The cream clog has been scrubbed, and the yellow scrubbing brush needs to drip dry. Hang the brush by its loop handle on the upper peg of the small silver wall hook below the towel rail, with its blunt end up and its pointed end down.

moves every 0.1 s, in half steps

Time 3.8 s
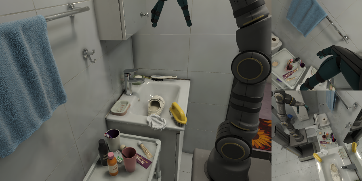C529 R526525394500600500404500528080t513490603i518589604m503590605e576550370

R499500503
R496502515498498501500t500506501i500494501m500494500
R491506536498494501500t500511501i500489501m500488500
R485512561495490503500t500511501i500487501m500488500
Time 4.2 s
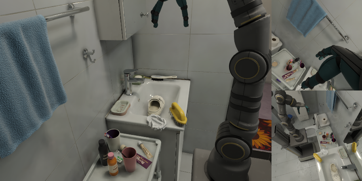C529 R526526397499600499404500527075t513495604i518582606m503584605e575550371

R485520583493488504500t500512500i500489500m500488500
R489530599492484506500t500511500i500489500m500488500
R495540612491482509500t500512500i500490500m500488500
R505548614493480512500t500505500i500498500m500498500
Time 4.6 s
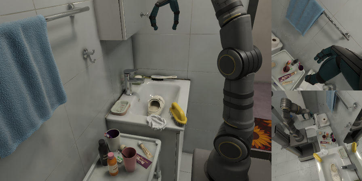C529 R523532416495600493401497516043t513511605i518567606m503567605e570551377

R513556612491478513500t501519497i500489498m500494499
R521564606492478515500t500502500i500496500m500496500
R526570603491480518500t500502500i500497500m500497500
R533576595493480521500t500496501m500499501
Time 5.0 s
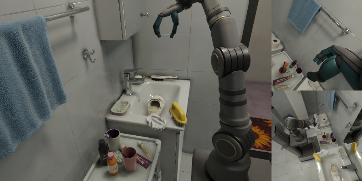C529 R527544435486598486401486502033t513517604i518562605m503564605e567552384

R538580591494480523500t500498500i500501500m500499500
R543584584493482526500m500499500e506514544
R546588580494482528500e518516549
R550592574495484531500e529518550
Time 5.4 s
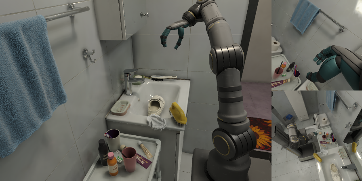C529 R534557448474594480404472493035t513515604i518563605m504563605e568555392

R551594568496486533500e535522554
R553596563495488536500e543528557
R553598559495488536500e551534559
R554602556496488538500e559542562
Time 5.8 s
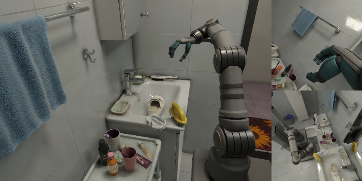C529 R543575460455586474414451486035t513515604i518563605m504563605e576560403

R554604551495490540500e564552562
R553606545496492542500e570562561
R552608539496494542500e573574558
R550610533496496542500e576586554
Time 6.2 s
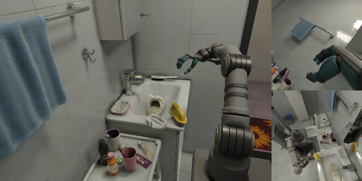C529 R554597470434568468434427483035t513515604i518563605m504563605e588571414

R548614530495496540500e578602551
R545616524497496539500e576618545
R544618521497498539500e569634537
R538620515498498532500e557642525
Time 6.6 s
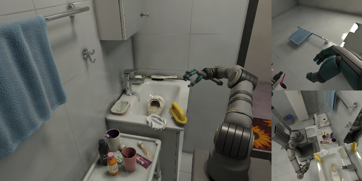C529 R562618474419548465455412484035t513515604i518563605m504563605e602592423

R533622508498500523500e542640517
R525618501500500513500e526626507
R516610497
R510594493e505588493
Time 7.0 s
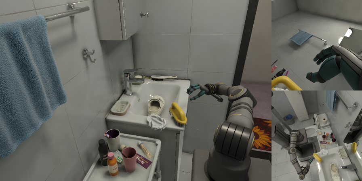C529 R567639475416540465463409484035t513515604i518563605m504563605e607615425

R504576489499500498500e505574493
R503550492e506554490
R500524496e501524497
Re500508500
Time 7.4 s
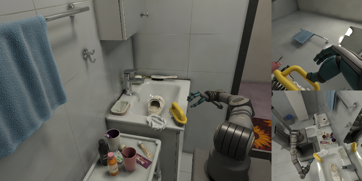C529 R567647473416540465463409485035t513515604i518563605m504563605e608626424

R497500499
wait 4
R496498500
hold
R496498500
